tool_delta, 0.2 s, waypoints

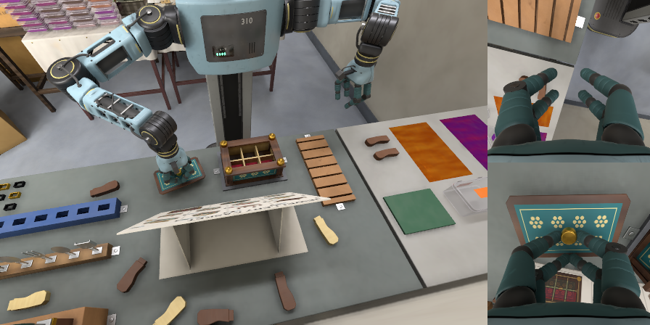R -211 634 386, 0 100 0, 90 0 43, 15, tips 19 -15 130, 19 16 131, -19 7 127, -19 -5 127. L 344 510 611, 0 100 0, -42 0 91, 31, tips 18 23 131, 19 -23 131, -19 -23 131, -19 23 131. Base. Camera 691, 0 82 57, 100 1 0

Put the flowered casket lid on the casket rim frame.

R500500500500500500485t500513495i500480492m500493496r500507496 L500500500500500500501t500499500i500500500m500500499r500500500 B500500500
